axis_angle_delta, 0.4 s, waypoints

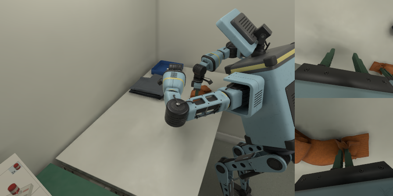R 452 39 19, -1 0 -100, -55 84 1, 7. L 382 359 146, 0 0 -100, 57 -82 0, 56. Base. Camera -305 1108 839, 65 -52 -55, -64 -77 -2

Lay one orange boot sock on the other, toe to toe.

right position: 0.7 -5.6 6.5; rotation: 0.28 0.15 -0.95 17.1; gripper: 0.7
left position: 0.0 0.0 0.0
base: 0.0 0.0 0.0
